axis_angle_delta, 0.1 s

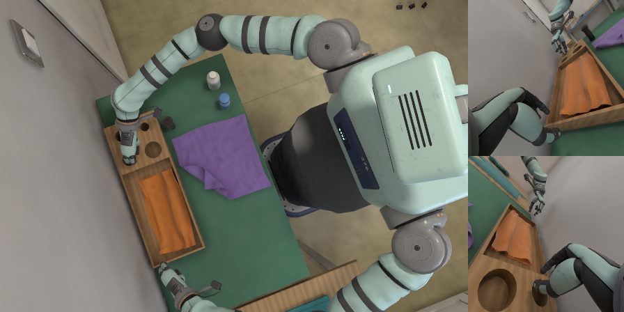R 623 -221 69, 14 24 -96, 49 82 28, 7, tips 13 26 104, 13 53 105, 5 37 62. L 637 125 69, 14 -23 -96, -51 82 -27, 18, tips 13 -18 104, 13 -61 105, 5 -36 63. Base. Camera 386 -3 1165, -4 -10 -99, -93 36 0

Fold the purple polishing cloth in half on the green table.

right position: -1.3 0.4 1.2; rotation: -0.28 0.23 -0.93 5.5; gripper: 2.4; thumb: 0.0 -1.4 0.0; index: 0.0 1.4 0.0; middle: 0.0 0.0 0.0
left position: -1.2 -1.2 0.2; rotation: 0.17 0.31 0.93 5.2; gripper: 1.2; thumb: 0.0 -0.4 0.0; index: 0.0 0.2 0.0; middle: 0.0 0.0 -0.1
base: 0.0 0.0 0.0
